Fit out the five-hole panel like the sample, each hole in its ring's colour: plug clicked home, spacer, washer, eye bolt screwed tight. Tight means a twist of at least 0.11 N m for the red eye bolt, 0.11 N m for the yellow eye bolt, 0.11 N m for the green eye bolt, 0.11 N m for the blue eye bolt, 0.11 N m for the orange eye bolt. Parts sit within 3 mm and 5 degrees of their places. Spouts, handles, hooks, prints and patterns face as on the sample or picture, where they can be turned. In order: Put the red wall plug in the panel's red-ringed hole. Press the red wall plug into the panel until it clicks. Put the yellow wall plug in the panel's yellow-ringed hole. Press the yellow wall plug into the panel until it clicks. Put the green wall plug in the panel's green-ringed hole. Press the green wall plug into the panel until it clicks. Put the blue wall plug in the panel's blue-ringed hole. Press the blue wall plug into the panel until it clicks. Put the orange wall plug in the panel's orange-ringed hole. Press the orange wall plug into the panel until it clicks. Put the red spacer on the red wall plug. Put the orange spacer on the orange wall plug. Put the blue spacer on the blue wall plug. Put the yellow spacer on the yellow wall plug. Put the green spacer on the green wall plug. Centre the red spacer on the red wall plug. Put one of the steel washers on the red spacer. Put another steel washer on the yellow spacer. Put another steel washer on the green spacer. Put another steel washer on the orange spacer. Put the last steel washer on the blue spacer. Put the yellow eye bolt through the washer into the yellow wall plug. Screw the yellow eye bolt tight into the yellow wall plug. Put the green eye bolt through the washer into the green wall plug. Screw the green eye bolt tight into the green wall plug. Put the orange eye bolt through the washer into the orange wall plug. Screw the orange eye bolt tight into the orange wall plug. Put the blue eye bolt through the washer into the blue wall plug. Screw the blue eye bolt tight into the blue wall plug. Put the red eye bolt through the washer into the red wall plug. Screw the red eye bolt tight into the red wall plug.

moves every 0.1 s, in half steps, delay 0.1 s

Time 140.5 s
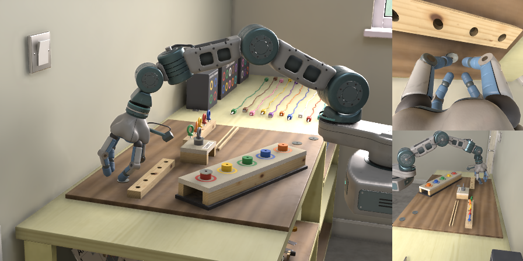C517 R451645644473596495426476437037t500471659i527500657m500527657r473500658e538564656

R510490508509500463500
R511496510507500464500t500502499
R509500505505500473500
R508500503504500485500
hold
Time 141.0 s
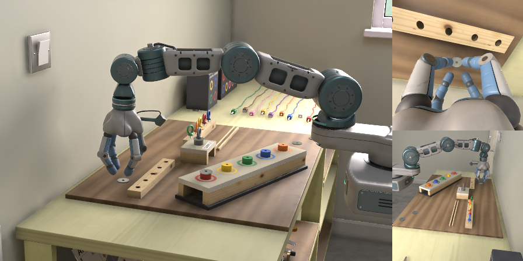C517 R455644646499600500423499436035t500473657i527500657m500527657r473500658e527575649

hold
hold
R499514503
R500528504
R502530504
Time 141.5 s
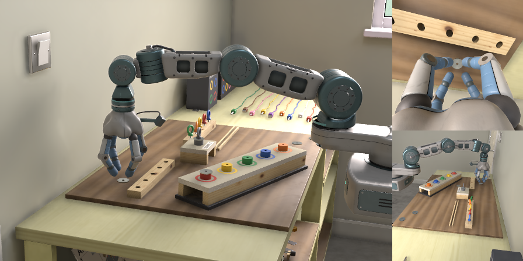C517 R455647647500600500423500436035t500473657i527500657m500527657r473500658e527576649

R500520500
R500510500
hold
hold
Rt500505500i496500500m500495500r505500500
hold
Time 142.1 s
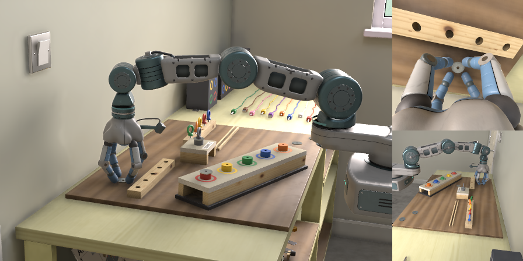C517 R455650647500600500423500436035t500473657i527500657m500527657r474500658e527577649

Rt500505500r506500500
Rt500505500i496500500m500495500r506500500
Rt500505500i496500500m500495500r506500500
Rt500505500i496500500r506500499
Rt500505500i496500500m500495500r506500499
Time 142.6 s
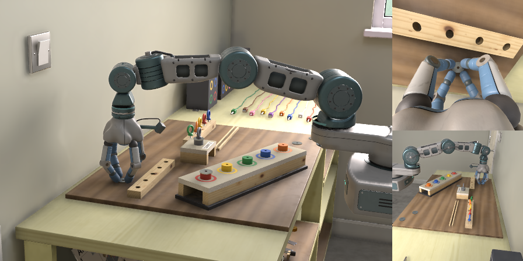C517 R455650647499600500423500436019t500482657i521500657m500519657r481500658e527577649

Rt500505500i496500500m500495500r506500500
Rt500505500i496500500m500495500
Rt500505500i496500500m500495500r505500500
Rt500500499i496500501m500500499r500500499
Rt500500499i496500500m500500499
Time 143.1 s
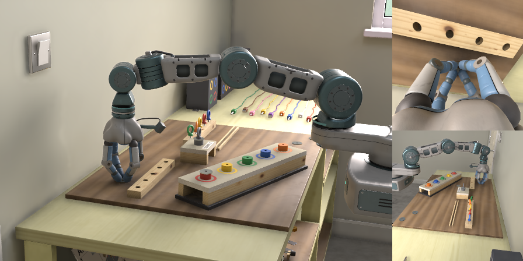C517 R455649647499600500423500436010t500487658i516500657m500515658r487500658e527577649

Rt500504498i498500499m500495498r505500498
Rt500508498i493500496m500490496r511500496
Rt500511496i489500493m500485493r516500493
Rt500512494i487500492m500483491r517500491
R500504500m500483492
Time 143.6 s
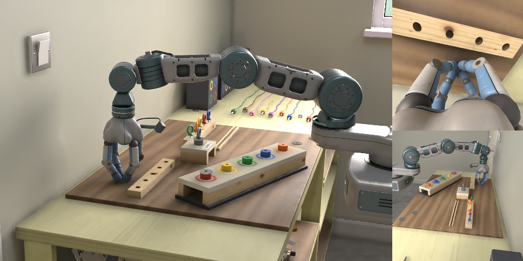C517 R455649647499600500423500436010t500487658i515500657m500515658r486500659e527577649

Ri487500493
hold
hold
R502496499
R504488500
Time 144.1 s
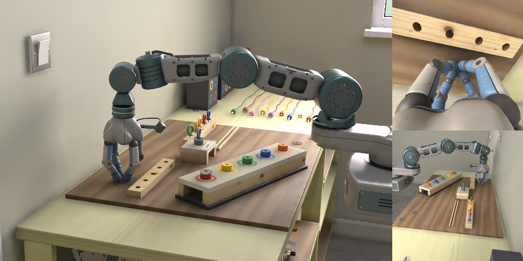C517 R455649647500600500423500436009t500487658i515500657m500515659r486500659e527576649

R521472497
R541460494
R567456489
R587460484e570418523
R599464481
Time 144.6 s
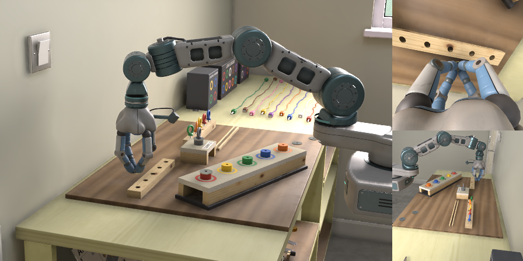C517 R468640644499600500423499436009t500487658i515500657m500515659r486500659e539559653

R602470482
R602472482
R604472481
R604472481
R602474482
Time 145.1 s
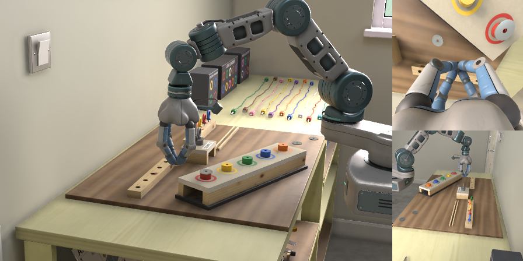C517 R496632639498600500423499436009t500487658i515500657m500515659r486500659e562541657

R601474480
R599474481
R587484484
R568496486
R541510492
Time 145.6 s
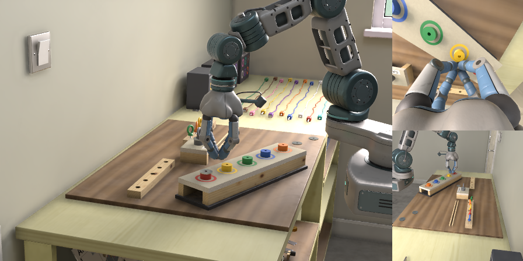C517 R521628634499600500423499436009t500487658i515500657m500515659r486500659e581532661

R518518496
R505516497
R502510499
R500504500499500498500
hold
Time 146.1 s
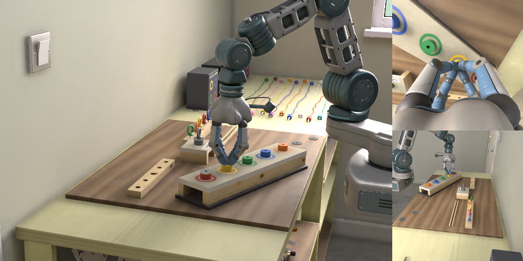C517 R523631634500600500423500436009t500487658i515500657m500515659r486500659e581532660

hold
hold
R499500498
hold
R499500498
R499502498
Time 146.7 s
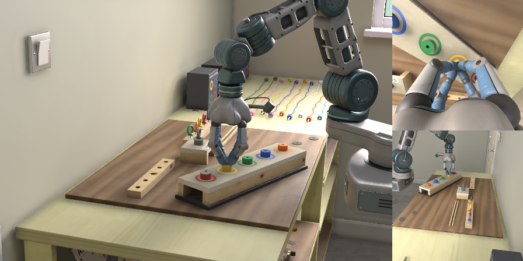C517 R522631634500600500423500436009t500487658i515500657m500515659r486500659e580532660

hold
Rt500511494m500484491
Rt500505496i493500496m500490494r510500494
Rt500495498i503500498m500502497r497500497
Rt500488499i511500500m500510499r488500499
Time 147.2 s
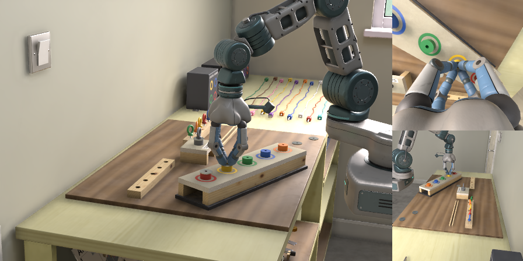C517 R522631633500600500423500436010t500486657i515500657m500515658r486500658e580532660

Rt500486501i512500501m500512500r487500500
Rt500490501
Rm500505500
Ri501500500
hold
hold
